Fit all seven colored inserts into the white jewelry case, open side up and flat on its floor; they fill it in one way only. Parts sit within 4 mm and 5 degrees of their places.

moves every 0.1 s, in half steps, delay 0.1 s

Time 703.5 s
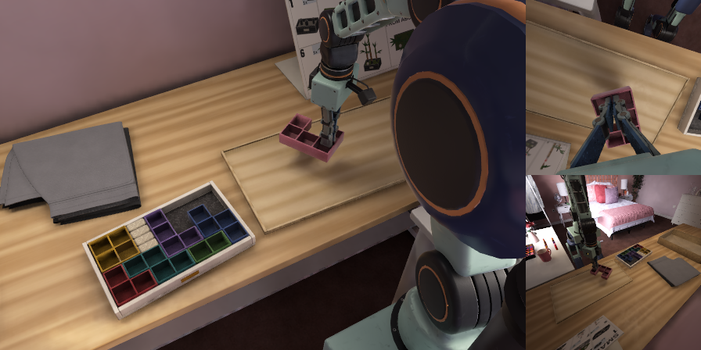C549 R535688437500600500440500420002e556565370

R500498500502588500500
R500498500500584502500
R498500500500572502500
R500500500500554500500
R500500500500528500500
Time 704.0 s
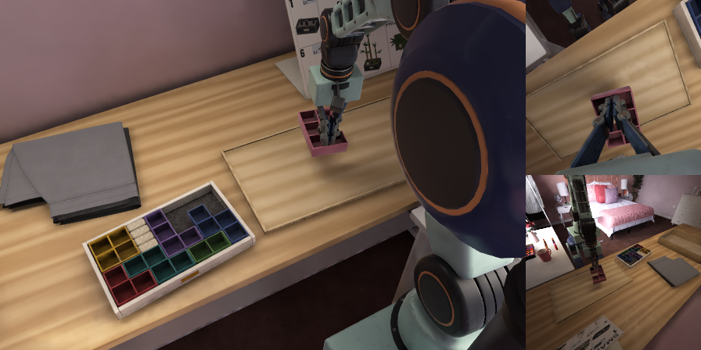C549 R535688437500600500402500482002e550565368

R500500500500510500500
hold
hold
R475500489500508500500
R447500475500520500500
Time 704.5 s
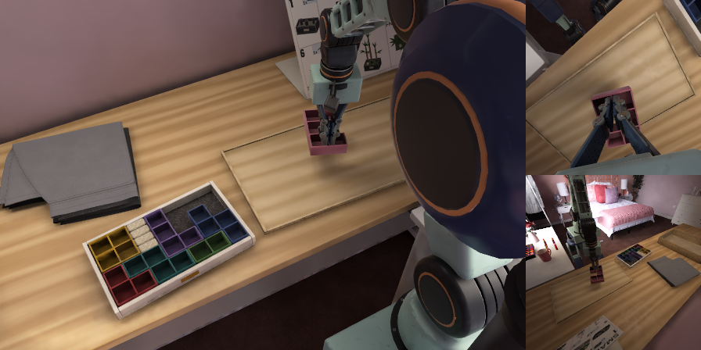C549 R535688437500600500400500492002e549565368

R422498464502528500500
R413498459500532500500
R405500454500534502500
R403502453500536502500
R403500453500536502500
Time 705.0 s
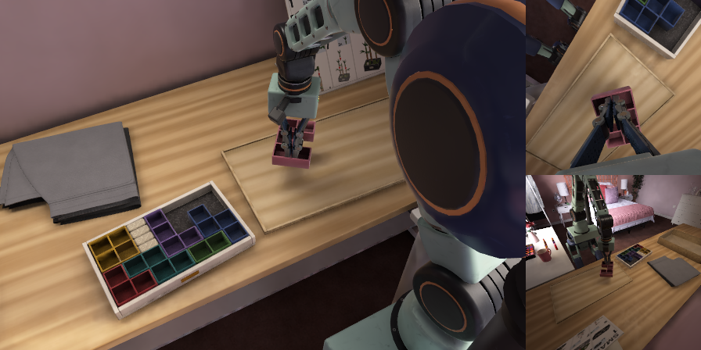C549 R512688426500600500402500520002e540565362

R401500453500536502500
R403500453500536502500
R405498454500536502500
R403500453498536502500
R403500453500536502500
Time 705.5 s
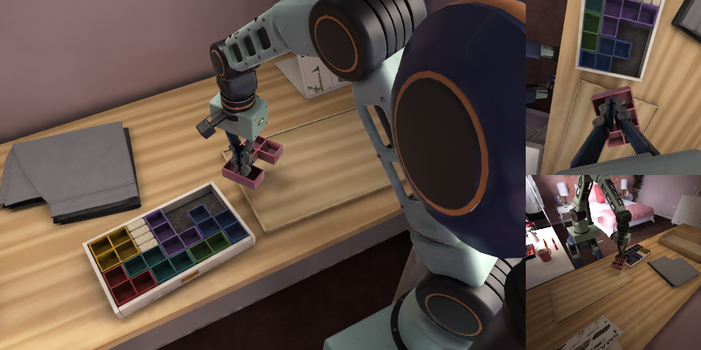C549 R485688414500600500415500552002e528567356

R403502453500536502500
R405502454500536502500
R411506458500534502500
R424506464500530500500
R439504470500522502500
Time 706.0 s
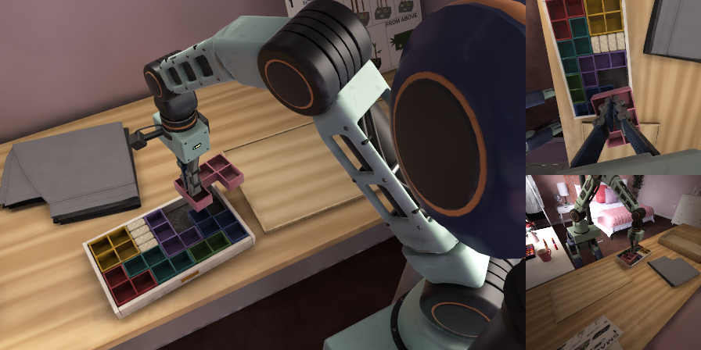C549 R460689402500600500436500577002e515572349

R456506478500514502500
R479520491500508502500
R494536499
R500534500
R500522500
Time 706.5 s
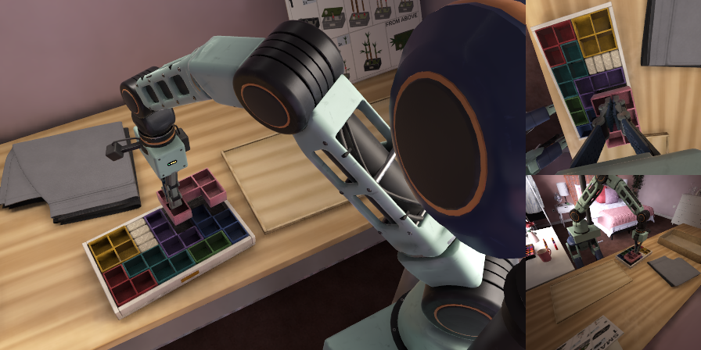C549 R452695398499600499444500583002e508578348

R500512500
R502510500
hold
R500504500
hold
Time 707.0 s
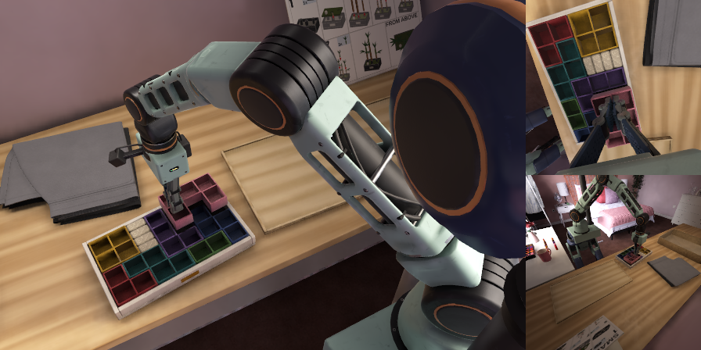C549 R452698398499600499444500583002e507579349

R500500500
hold
hold
R502502498500502498500
R502506496501502496500
R500508498
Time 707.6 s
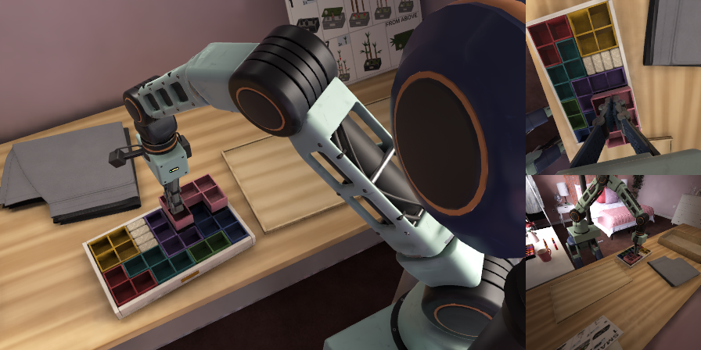C549 R453699398500600499445500583002e507579349

R500508500
R500512500
R500518500
R500522500
R500524500
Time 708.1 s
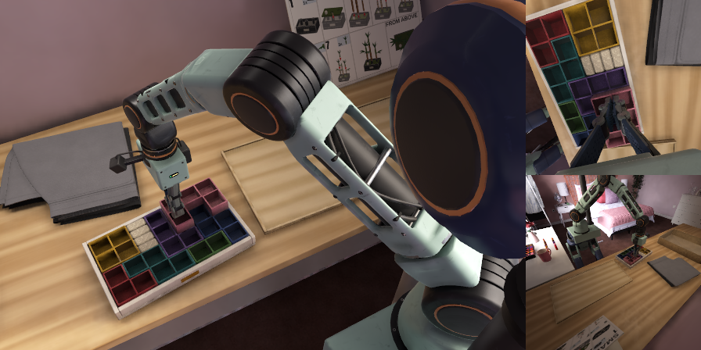C549 R453702398501600500445501583002e505581349

R500522500
R500516500
R502512500
R500508500
R500504500
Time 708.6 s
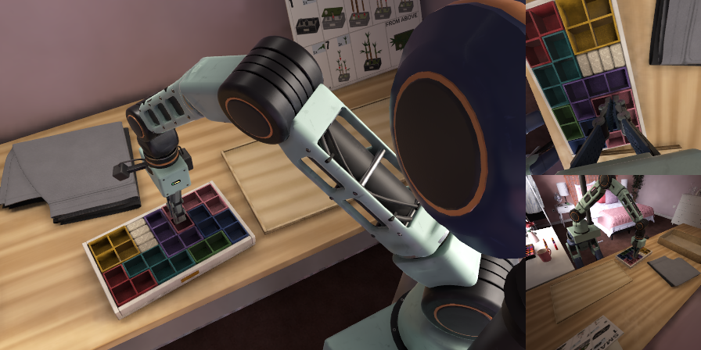C549 R453707397501600500445501583002e504584350

hold
hold
R500502500500500500518
hold
hold
hold
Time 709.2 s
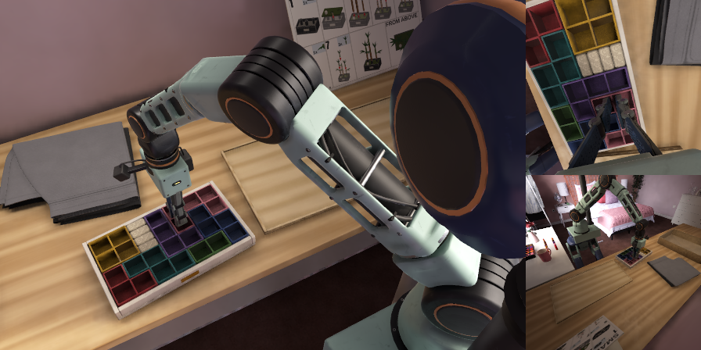C549 R453708397501600499445501583019e504584350

hold
hold
R500486500
R500462500
R504446497
R511446491
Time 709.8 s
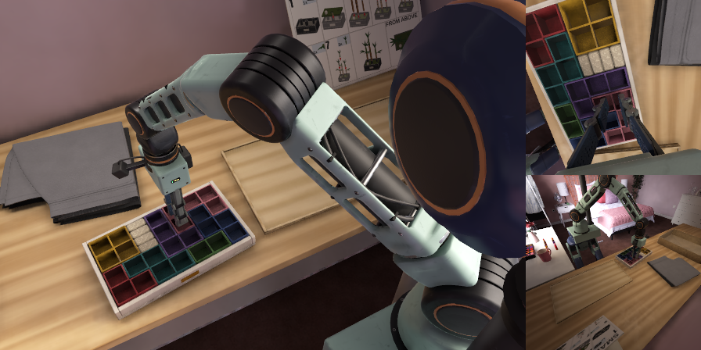C549 R453704398501600500445501583024e505582349

R520442486500500500540
R526430483500500500540
R533422478500500500540
R540424475500500500539
R544428471
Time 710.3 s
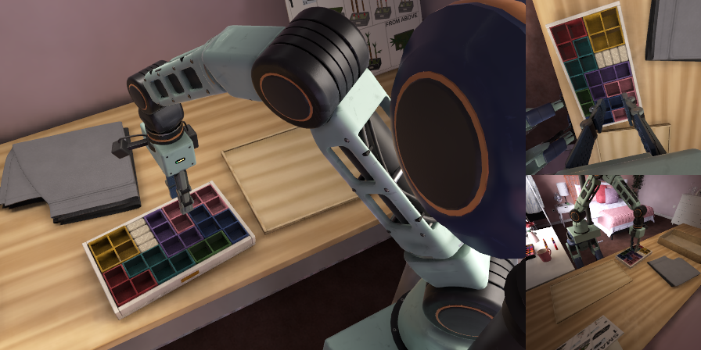C549 R459686394500600500445500583043e515570343

R551432466
R553450466
R546472470
R531488480
R513496490
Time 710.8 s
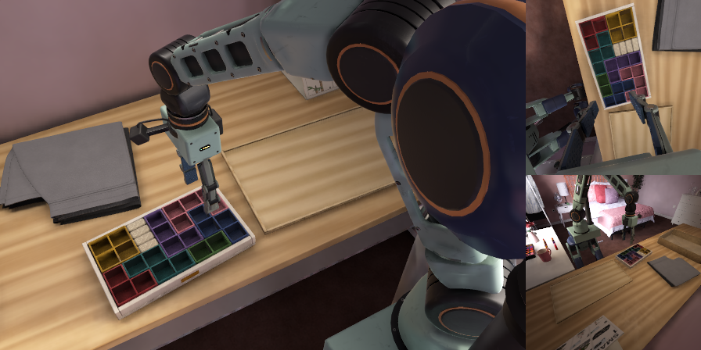C549 R471671385499600501445499583069e531558335

R502500498
hold
hold
hold
hold
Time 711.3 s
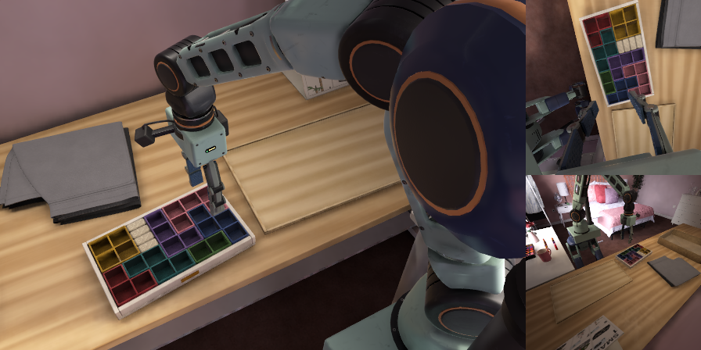C549 R473670384500600500445500583069e533558334

hold
hold
hold
hold
hold
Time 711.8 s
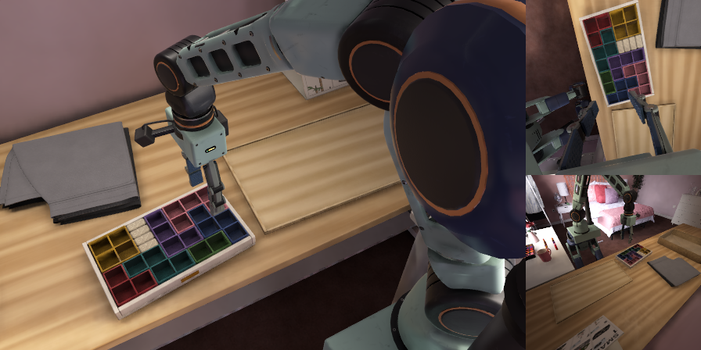C549 R473670384500600500445500583069e533558334

hold
hold
hold
hold
hold
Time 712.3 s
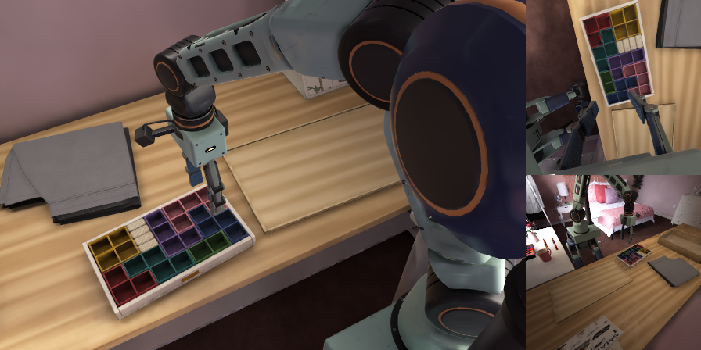C549 R473670384500600500445500583069e533558334

done
